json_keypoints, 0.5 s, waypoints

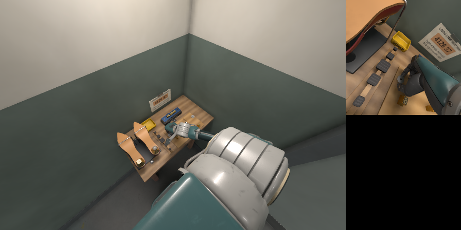R 385 -276 823, 0 0 -100, 100 0 0, 10, tips 15 28 124, 15 64 125, 7 43 68, -10 40 61, -21 39 55. Base. Head -42 55. Camera 105 -53 1581, 42 -38 -82, -67 -74 0
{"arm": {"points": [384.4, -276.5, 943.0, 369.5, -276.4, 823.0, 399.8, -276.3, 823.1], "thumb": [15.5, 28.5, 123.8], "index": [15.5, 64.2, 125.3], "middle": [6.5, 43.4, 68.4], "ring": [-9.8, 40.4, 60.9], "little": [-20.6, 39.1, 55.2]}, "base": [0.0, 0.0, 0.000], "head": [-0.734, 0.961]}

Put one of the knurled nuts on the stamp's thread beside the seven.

{"arm": {"points": [385.1, -276.2, 968.5, 375.4, -276.0, 848.5, 395.4, -276.0, 848.5], "thumb": [15.3, 35.9, 122.5], "index": [16.0, 57.8, 123.4], "middle": [6.5, 44.4, 65.9], "ring": [-9.8, 40.5, 59.1], "little": [-20.9, 40.2, 53.5]}, "base": [0.0, 0.1, 0.000]}
